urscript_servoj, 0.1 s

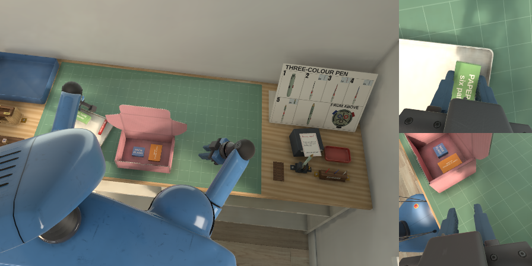R joints 28 9 103 43 -111 -80, 487 -271 155, 24 60 -77, 93 -37 0, 30. L joints 7 38 47 -14 -77 65, 665 338 49, 10 26 -96, 93 -36 1, 39. Torso joints 732. Base. Camera -94 -227 1381, 48 -1 -88, 9 -99 6
servoj([0.4899, 0.1518, 1.8063, 0.7511, -1.9300, -1.3946]) # right
rq_move(174) # right
servoj([0.1153, 0.6633, 0.8141, -0.2502, -1.3463, 1.1302]) # left
rq_move(150) # left
set_torso([0.732])
set_base([0.000, 0.000, 0.0000])

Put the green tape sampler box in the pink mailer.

servoj([0.4901, 0.1512, 1.8075, 0.7512, -1.9302, -1.3945]) # right
servoj([0.1196, 0.5650, 1.0984, -0.2284, -1.5082, 0.9679]) # left
rq_move(177) # left
set_base([0.000, 0.000, -0.0001])
